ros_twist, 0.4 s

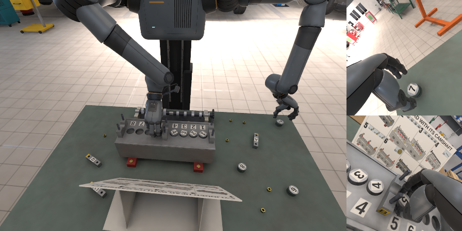R 423 -36 134, 0 1 -100, 100 -7 0, 28, tips 16 25 123, 26 69 124, 6 69 124, -14 43 56. L 212 592 58, 0 0 -100, 0 -100 0, 60, tips 17 -8 124, 27 -85 125, 6 -85 125, -13 -40 66. Base. Camera 917 85 704, -72 -8 -69, -9 100 -2

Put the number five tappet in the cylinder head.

right_twist: {linear: {x: 0.000, y: 0.000, z: 0.000}, angular: {x: 0.00, y: 0.00, z: 0.00}}
right_gripper: {position: 0.013}
right_thumb: {thumb_x: 0.001, thumb_y: -0.004, thumb_z: 0.001}
right_index: {index_x: 0.000, index_y: 0.003, index_z: 0.001}
right_middle: {middle_x: 0.000, middle_y: 0.004, middle_z: 0.002}
right_ring: {ring_x: 0.000, ring_y: 0.000, ring_z: 0.000}
left_twist: {linear: {x: -0.001, y: 0.002, z: -0.015}, angular: {x: 0.00, y: 0.00, z: 0.00}}
left_gripper: {position: 0.057}
left_thumb: {thumb_x: 0.000, thumb_y: -0.007, thumb_z: 0.000}
left_index: {index_x: 0.000, index_y: 0.005, index_z: 0.000}
left_middle: {middle_x: 0.000, middle_y: 0.008, middle_z: 0.000}
left_ring: {ring_x: 0.000, ring_y: 0.000, ring_z: 0.000}
cmd_vel: {linear: {x: 0.000, y: 0.000}, angular: {z: 0.000}}
